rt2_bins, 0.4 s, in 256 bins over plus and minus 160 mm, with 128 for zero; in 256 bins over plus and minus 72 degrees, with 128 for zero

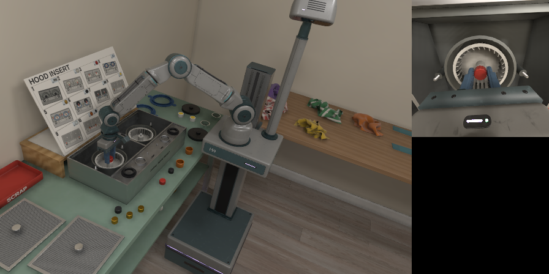R 481 -438 908, 0 0 -100, 100 6 0, 29. Base. Camera 1362 277 1834, -79 -26 -56, -41 90 16

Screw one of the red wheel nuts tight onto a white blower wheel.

0 128 128 128 129 129 39 254 128 128 128
